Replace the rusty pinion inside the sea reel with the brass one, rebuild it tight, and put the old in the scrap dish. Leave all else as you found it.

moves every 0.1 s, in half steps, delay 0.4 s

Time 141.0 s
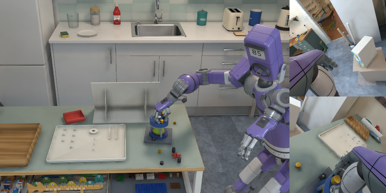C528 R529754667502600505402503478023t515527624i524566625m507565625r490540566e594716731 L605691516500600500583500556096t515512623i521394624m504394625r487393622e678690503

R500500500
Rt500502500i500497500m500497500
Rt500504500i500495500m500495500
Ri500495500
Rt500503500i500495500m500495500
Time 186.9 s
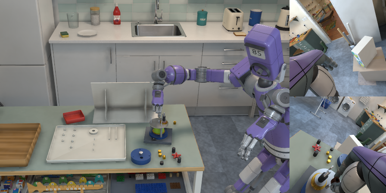C528 R526751678500600501490501400003t515533624i516559626m507544566r490541558e591711730 L605691516500600500583500556096t515512623i521394624m504394625r487393622e678690503

R552508580497590501500t501508498i501492497m500500499r500501499
R556514589498584499500t501509497i501492497m500501497r499501498e605388528
R560514595500580500500t501510497i501491497e595402512
R560516595500576500500t501511497i501490497r500501498e582422501
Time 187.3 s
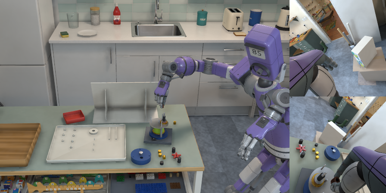C528 R530739685500600501450501413003t515533624i516559626m507544566r490541558e606700743 L605691516500600500583500556096t515512623i521394624m504394625r487393622e677690503

R561522598500578500500m500500499e572436496
R555542586498570499500t500508497i501491497e552464495
R545564572500558500500t501509497i502490496e525496499
R530588551500542500500i502489496e499526506
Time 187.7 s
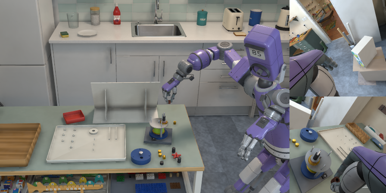C528 R542742704500600501406501465003t515534624i516558625m507545564r490543557e627678750 L605691516500600500583500556096t515512623i521394624m504394625r487393622e678690503

R513604527500524500500i502491497
R505614512t501511497
R501612503i501490497
R500598500
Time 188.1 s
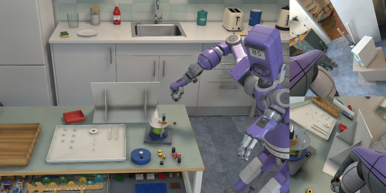C528 R554750722500600500401500514003t515534624i516558625m507545563r490543556e639669749 L605691516500600500583500556096t515512623i521394624m504394625r487393622e678690503

R500576500502500501500t500510497
R500548500
R500522500
hold
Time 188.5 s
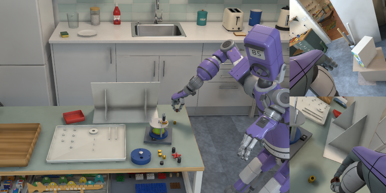C528 R556773726501600499403501524002t516534624i516558625m507545563r490543556e632679751 L605691516500600500583500556096t515512623i521394624m504394625r487393622e678690503

hold
hold
hold
R500502500
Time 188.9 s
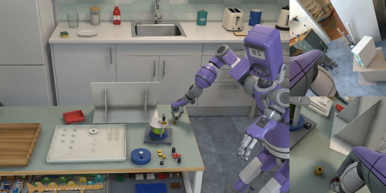C528 R556784725500600500403500524002t515534624i516558625m507545563r490543556e627686751 L605691516500600500583500556096t515512623i521394624m504394625r487393622e678690503

R500506500
R500510500
R500510500
R500508500
R500508500
R500500500t501508498i502491497
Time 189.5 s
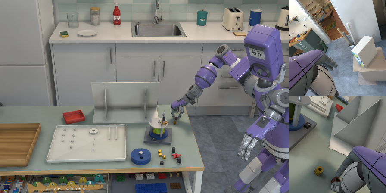C528 R556785726500600500403500524002t515534624i516558625m507545563r490543556e626686751 L605691516500600500583500556096t515512623i521394624m504394625r487393622e678690503

Rt501507498i501492497
hold
hold
hold
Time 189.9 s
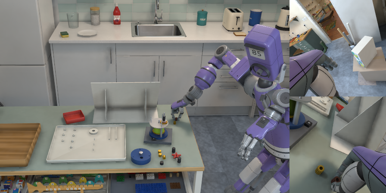C528 R556786725500600500403500524002t515534624i516558625m507545563r490543556e626687751 L605691516500600500583500556096t515512623i521394624m504394625r487393622e678690503

hold
Ri501493498
Rt500503499i500497499
Rt500499500i500501500
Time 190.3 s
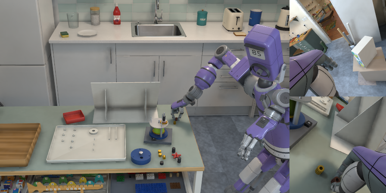C528 R556786725500600500403500524003t515534624i516558625m507545563r490543556e626687751 L605691516500600500583500556096t515512623i521394624m504394625r487393622e678690503

hold
Rt500498500i500501500
Rt500498500i500502500
Rt500497500i499503500
Rt500494500i499507500m500500503r500498504
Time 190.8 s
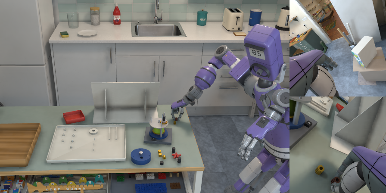C528 R556786725500600500403500524005t515533624i516559625m507545563r490543556e626687751 L605691516500600500583500556096t515512623i521394624m504394625r487393622e678690503

Rt500495500m500498507r500499505
Ri500505500m500499504r500499505
Rm500498505r500499506
Rm500499504
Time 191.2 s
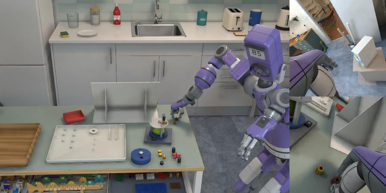C528 R556786725500600500403500524008t515531624i516561625m507545563r490543556e626687751 L605691516500600500583500556096t515512623i521394624m504394625r487393622e678690503

Rr500499504
R500498500
R500496500m499501502
R500482500
